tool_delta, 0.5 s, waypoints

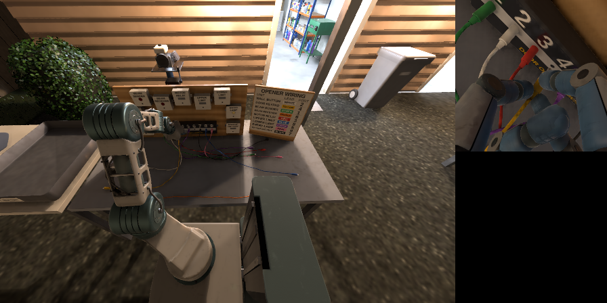R -295 610 697, -3 76 65, 100 0 4, 3, tips 0 -9 157, 25 0 158, 0 13 157, 24 0 99. Base. Head -90 48. Camera 727, 0 74 67, 100 0 0

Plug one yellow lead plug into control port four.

R503503514498495502497t500504498i500500499m500494497r500500500 B500500500 E501500
